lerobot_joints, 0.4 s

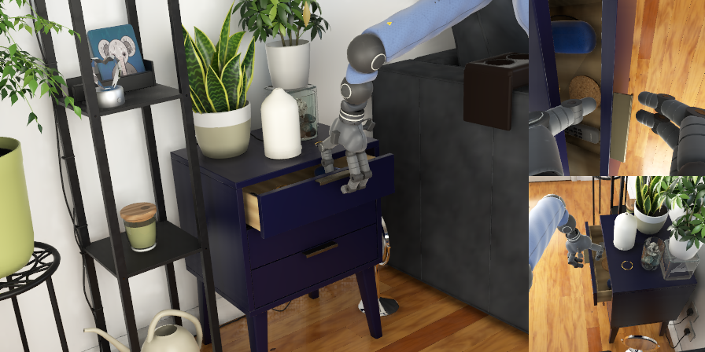R joints -25 126 20 119 -66 6 3, 669 -543 599, 22 -20 -95, -67 68 -30, 61, tips 0 -42 168, 15 41 170, -15 41 169. Torso joints 183. Camera 466 1136 1225, 22 -92 -34, -98 -20 -9
{"j1.pos": -24.5, "j2.pos": 126.4, "j3.pos": 20.3, "j4.pos": 118.8, "j5.pos": -65.9, "j6.pos": 6.2, "j7.pos": 3.2, "grip.pos": 40, "thumb_x.pos": 0.0, "thumb_y.pos": -42.4, "thumb_z.pos": 168.2, "index_x.pos": 15.2, "index_y.pos": 40.7, "index_z.pos": 169.6, "middle_x.pos": -15.2, "middle_y.pos": 40.9, "middle_z.pos": 169.1, "t1.pos": 183.3}

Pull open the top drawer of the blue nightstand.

{"j1.pos": -22.9, "j2.pos": 126.4, "j3.pos": 21.5, "j4.pos": 123.6, "j5.pos": -67.2, "j6.pos": 11.4, "j7.pos": 7.4, "grip.pos": 36, "thumb_x.pos": 0.0, "thumb_y.pos": -42.2, "thumb_z.pos": 168.0, "index_x.pos": 15.2, "index_y.pos": 40.6, "index_z.pos": 169.7, "middle_x.pos": -15.2, "middle_y.pos": 41.0, "middle_z.pos": 169.2, "t1.pos": 183.3}
